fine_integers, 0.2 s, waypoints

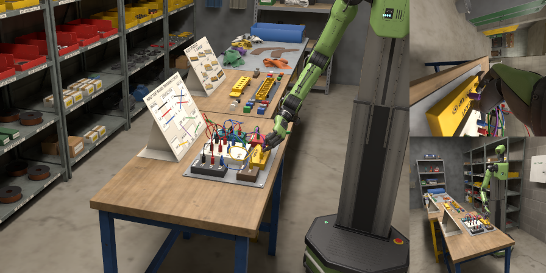R 451 -378 867, 37 -60 -71, 85 53 0, 13, tips 15 27 124, 15 66 125, 6 43 74, -10 40 66. Base. Camera 2150 201 1676, -82 -41 -40, -46 89 1
45082,-37831,86662,11745,21099,-4860,1270,1513,2720,12407,1521,6642,12546,649,4338,7365,-991,4010,6609,0,0,0

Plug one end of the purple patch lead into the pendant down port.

45082,-37854,86657,11652,21151,-4698,640,1513,3070,12407,1521,6192,12546,643,4348,7387,-985,3995,6533,57,-1,1
